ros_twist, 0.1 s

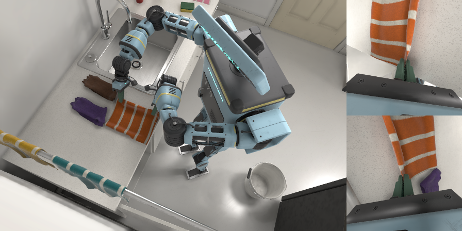R 491 -219 951, 21 46 -86, 56 67 49, 3. L 338 -99 946, 41 27 -87, -56 -67 -48, 3. Base. Camera 497 477 2173, -19 -39 -90, -95 29 7

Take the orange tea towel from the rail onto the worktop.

right_twist: {linear: {x: -0.031, y: -0.038, z: -0.043}, angular: {x: 0.00, y: 0.00, z: 0.00}}
right_gripper: {position: 0.000}
left_twist: {linear: {x: -0.031, y: -0.037, z: -0.045}, angular: {x: 0.00, y: 0.00, z: 0.00}}
left_gripper: {position: 0.006}
cmd_vel: {linear: {x: 0.000, y: 0.000}, angular: {z: 0.00}}
